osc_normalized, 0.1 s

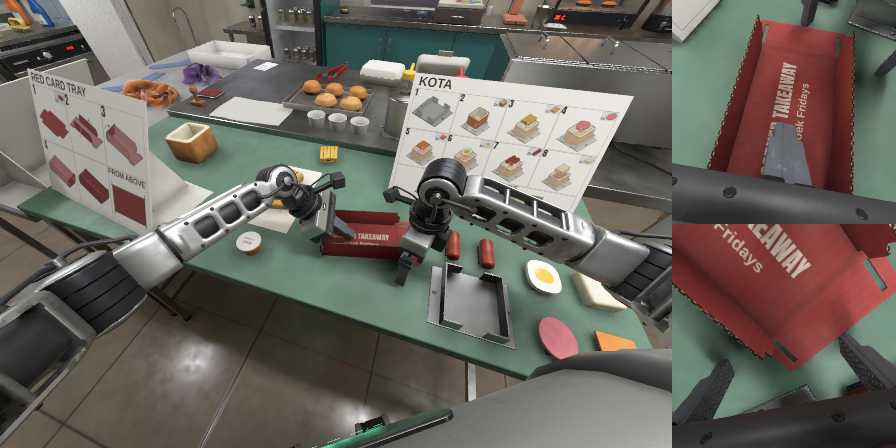R 350 -252 12, -2 -1 -100, 65 -76 0, 110. L 449 -137 17, -15 -65 -75, -94 32 -9, 0. Base. Head -15 49. Camera 112 -19 463, 63 -17 -76, -25 -97 0

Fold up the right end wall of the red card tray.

[-0.003, 0.003, 0.019, 0.035, -0.006, -0.010, -1.00, 0.000, 0.000, 0.000, 0.000, 0.000, 0.000, 1.00, 0.000, 0.000, 0.000, 0.000, 0.000]
